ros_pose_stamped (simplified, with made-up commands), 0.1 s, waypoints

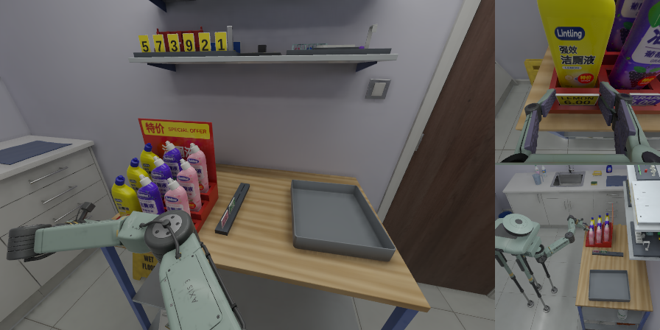R 537 663 52, 81 14 -58, 17 -99 0, 73. Base. Camera 241 34 556, 83 33 -46, 37 -93 0
pose: {position: {x: 0.5367, y: 0.6630, z: 0.0523}, orientation: {x: -0.884, y: -0.076, z: -0.459, w: 0.039}}
gripper: {position: 0.0728}
base: {forward: 0.0000, left: 0.0000, turn_left: 0.000}

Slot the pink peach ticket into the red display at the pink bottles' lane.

pose: {position: {x: 0.5194, y: 0.6454, z: 0.1020}, orientation: {x: -0.884, y: -0.076, z: -0.460, w: 0.038}}
base: {forward: 0.0005, left: -0.0002, turn_left: 0.000}
